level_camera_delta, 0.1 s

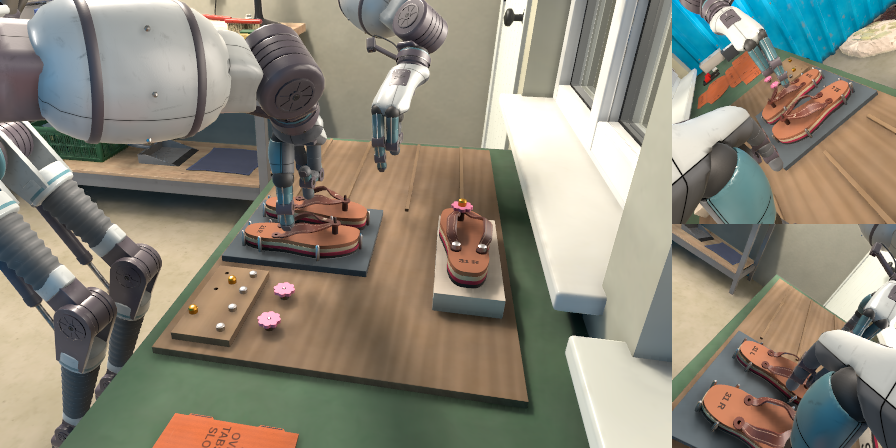R -58 355 745, 0 100 -1, 24 1 97, 60, tips 22 3 153, 21 112 155, 9 54 93. L 103 362 979, 1 100 -1, 35 1 93, 47, tips 21 -12 154, 21 -104 155, 9 -54 93. Base. Camera 464, 0 47 88, 100 0 0

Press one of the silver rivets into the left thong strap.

R495501490500504500488t500510499i500493500m500500500 L500500500500500500501t500500500i501500500m500500500 B500500500
